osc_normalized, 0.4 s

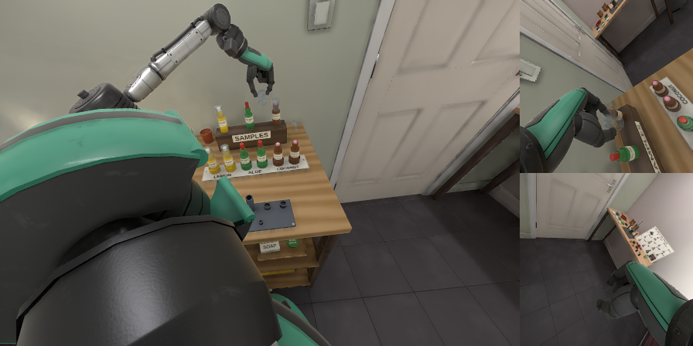R 391 -370 272, 0 0 -100, 98 18 0, 10, tips 15 29 125, 15 65 125, 6 43 74, -10 40 66, -21 39 59. L 416 585 238, 5 16 -99, -94 35 1, 14, tips 15 -26 125, 15 -65 125, 7 -44 65, -10 -42 57, -22 -41 52. Base. Head 57 42. Camera 96 70 466, 33 62 -71, 83 -55 -10

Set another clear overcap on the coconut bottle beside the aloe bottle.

[0.000, 0.000, 0.000, 0.000, 0.000, 0.000, 0.79, 0.000, 0.000, 0.000, 0.000, 0.000, 0.000, 0.000, 0.000, 0.000, 0.000, 0.000, 0.000, 0.000, 0.000, 0.000, -0.104, -0.468, -0.275, 0.000, 0.000, 0.000, 1.00, 0.000, 0.000, 0.000, 0.000, 0.000, 0.000, 0.000, 0.000, 0.000, 0.000, 0.000, 0.000, 0.000, 0.000, 0.000, 0.000, 0.000, 0.000, 0.000, 0.000]
